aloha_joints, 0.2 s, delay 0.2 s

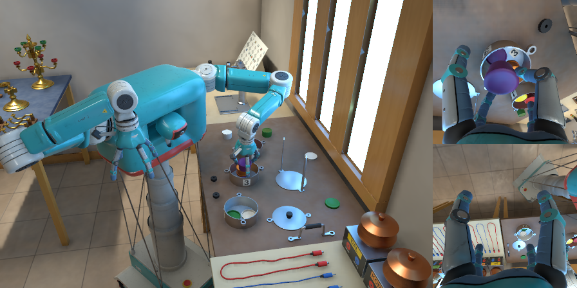R joints 91 86 -50 124 123 -107 -24, 314 -301 1162, 0 0 -100, 0 100 0, 126, tips 0 -73 123, 72 0 123, 0 72 123, -72 0 123. L joints 73 55 -78 126 -91 92 -46, 309 214 891, -18 16 -97, -66 -75 0, 49, tips 0 31 122, 75 0 122, 0 -32 123, -75 0 122. Torso joints 440. Base. Camera 1061 -754 1761, -58 61 -54, 74 67 -3
[1.275, 0.958, -1.366, 2.193, -1.581, 1.600, -0.802, 0.39, 0.000, 0.031, 0.122, 0.075, 0.000, 0.122, 0.000, -0.032, 0.123, -0.075, 0.000, 0.122, 1.586, 1.499, -0.864, 2.163, 2.149, -1.861, -0.412, 1.00, 0.000, -0.073, 0.123, 0.072, 0.000, 0.123, 0.000, 0.072, 0.123, -0.072, 0.000, 0.123, 0.440, 0.000, 0.000, 0.000]

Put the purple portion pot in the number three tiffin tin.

[1.246, 0.945, -1.387, 2.177, -1.627, 1.582, -0.807, 0.27, 0.000, 0.018, 0.118, 0.075, 0.000, 0.122, 0.000, -0.012, 0.115, -0.076, 0.000, 0.122, 1.586, 1.500, -0.864, 2.163, 2.150, -1.861, -0.412, 1.00, 0.000, -0.073, 0.123, 0.072, 0.000, 0.123, 0.000, 0.072, 0.123, -0.072, 0.000, 0.123, 0.441, 0.000, 0.000, 0.001]
